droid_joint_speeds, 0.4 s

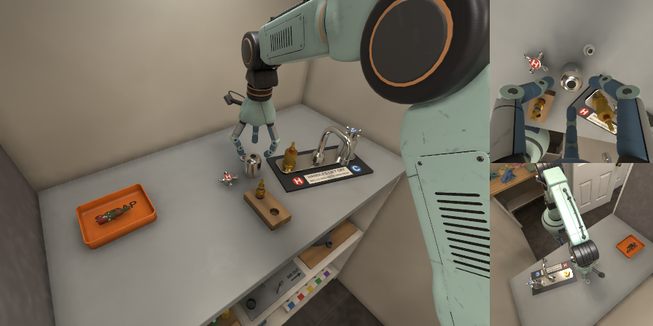R joints 13 24 78 3 67 87, 528 -119 96, 0 0 -100, -18 -98 0, 62, tips 0 -39 147, 34 19 147, -34 20 147. Torso joints 166. Base. Camera 122 237 490, 60 -48 -64, -59 -80 5

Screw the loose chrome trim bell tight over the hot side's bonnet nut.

[-0.01, 0.09, 0.10, 0.00, -0.20, 0.00, 0.63, 0.000, 0.015, 0.000, -0.013, -0.008, 0.000, 0.012, -0.008, -0.002, 0.000, 0.000, 0.000, 0.000]
